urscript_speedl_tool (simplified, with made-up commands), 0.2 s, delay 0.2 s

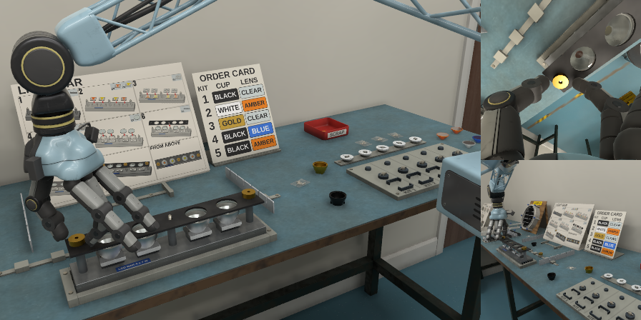R -287 398 667, 0 100 -1, 95 0 -30, 36, tips 0 -30 175, 30 125 157, 0 29 178, -30 125 157. Base. Camera 1308, -2 39 92, 100 4 0

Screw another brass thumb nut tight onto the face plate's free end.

speedl(in_tool([0.006, -0.003, -0.004, -0.02, 0.04, -0.49]), a=5)
rq_move(195)
set_thumb([0.000, 0.000, 0.000])
set_index([0.000, 0.000, 0.000])
set_middle([0.000, 0.000, 0.000])
set_ring([0.000, 0.000, 0.000])
set_base([0.000, 0.000, 0.00])
